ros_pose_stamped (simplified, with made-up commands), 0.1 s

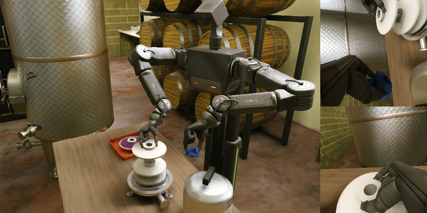R 571 33 231, 39 62 -68, 84 -54 0, 32, tips 12 9 105, 12 68 105, 5 38 53, -9 36 47, -18 35 43. L 569 264 303, 58 39 -71, -56 83 0, 14, tips 12 -19 104, 13 -54 105, 5 -38 53, -9 -36 47, -19 -35 43. Camera 1203 744 802, -65 -66 -38, -71 71 -1
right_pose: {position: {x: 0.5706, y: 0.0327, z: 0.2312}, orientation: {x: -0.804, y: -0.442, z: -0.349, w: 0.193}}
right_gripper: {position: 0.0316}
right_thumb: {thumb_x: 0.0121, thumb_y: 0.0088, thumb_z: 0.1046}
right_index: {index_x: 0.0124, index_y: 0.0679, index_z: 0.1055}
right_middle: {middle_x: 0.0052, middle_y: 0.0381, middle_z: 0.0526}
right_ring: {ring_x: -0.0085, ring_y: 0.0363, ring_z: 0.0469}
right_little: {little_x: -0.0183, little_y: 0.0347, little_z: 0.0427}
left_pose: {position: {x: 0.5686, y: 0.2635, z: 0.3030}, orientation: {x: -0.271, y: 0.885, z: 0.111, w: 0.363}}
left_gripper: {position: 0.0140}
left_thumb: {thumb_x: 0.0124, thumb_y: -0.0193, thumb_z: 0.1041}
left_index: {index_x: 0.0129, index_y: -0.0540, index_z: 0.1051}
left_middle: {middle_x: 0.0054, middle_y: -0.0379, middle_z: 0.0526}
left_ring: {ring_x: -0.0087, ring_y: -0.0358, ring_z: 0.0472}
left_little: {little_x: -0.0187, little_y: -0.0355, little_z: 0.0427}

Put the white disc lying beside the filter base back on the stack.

right_pose: {position: {x: 0.5705, y: 0.0321, z: 0.2054}, orientation: {x: -0.804, y: -0.442, z: -0.349, w: 0.193}}
right_gripper: {position: 0.0161}
right_thumb: {thumb_x: 0.0146, thumb_y: 0.0368, thumb_z: 0.0987}
right_index: {index_x: 0.0155, index_y: 0.0403, index_z: 0.0987}
right_middle: {middle_x: 0.0052, middle_y: 0.0376, middle_z: 0.0532}
right_ring: {ring_x: -0.0086, ring_y: 0.0365, ring_z: 0.0468}
right_little: {little_x: -0.0180, little_y: 0.0347, little_z: 0.0427}
left_pose: {position: {x: 0.5684, y: 0.2634, z: 0.3032}, orientation: {x: -0.271, y: 0.885, z: 0.111, w: 0.363}}
left_gripper: {position: 0.0000}
left_thumb: {thumb_x: 0.0129, thumb_y: -0.0344, thumb_z: 0.1001}
left_index: {index_x: 0.0149, index_y: -0.0381, index_z: 0.1001}
left_middle: {middle_x: 0.0054, middle_y: -0.0374, middle_z: 0.0533}
left_ring: {ring_x: -0.0090, ring_y: -0.0352, ring_z: 0.0471}
left_little: {little_x: -0.0184, little_y: -0.0355, little_z: 0.0427}
